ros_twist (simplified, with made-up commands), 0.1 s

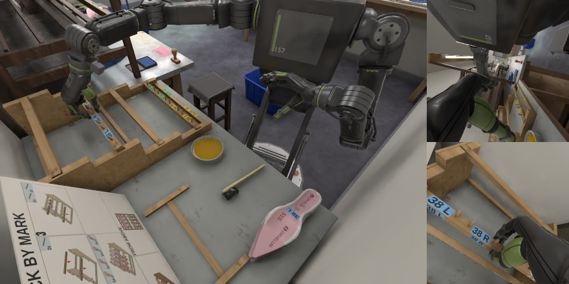R 550 -518 939, -18 0 -98, 93 -33 -17, 18, tips 15 32 125, 20 64 126, 4 65 126, -10 40 66, -22 39 59. L 273 -6 990, 20 -74 -64, 67 58 -46, 96, tips 15 12 123, 21 -106 124, 4 -106 125, -13 -107 122, -28 -104 102. Base. Camera 825 98 1387, -58 -33 -75, -48 88 -1

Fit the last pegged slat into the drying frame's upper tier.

right_twist: {linear: {x: -0.007, y: 0.004, z: -0.016}, angular: {x: -0.17, y: -0.53, z: 0.03}}
right_gripper: {position: 0.003}
right_thumb: {thumb_x: 0.000, thumb_y: 0.000, thumb_z: 0.000}
right_index: {index_x: 0.000, index_y: 0.000, index_z: 0.000}
right_middle: {middle_x: 0.000, middle_y: 0.000, middle_z: 0.000}
right_ring: {ring_x: 0.000, ring_y: 0.000, ring_z: 0.000}
right_little: {little_x: 0.000, little_y: 0.000, little_z: 0.000}
left_twist: {linear: {x: 0.000, y: 0.000, z: 0.000}, angular: {x: 0.00, y: 0.00, z: 0.00}}
left_gripper: {position: 0.096}
left_thumb: {thumb_x: 0.000, thumb_y: 0.000, thumb_z: 0.000}
left_index: {index_x: 0.000, index_y: 0.000, index_z: 0.000}
left_middle: {middle_x: 0.000, middle_y: 0.000, middle_z: 0.000}
left_ring: {ring_x: 0.000, ring_y: 0.000, ring_z: 0.000}
left_little: {little_x: 0.000, little_y: 0.000, little_z: 0.000}
cmd_vel: {linear: {x: 0.000, y: 0.000}, angular: {z: 0.00}}
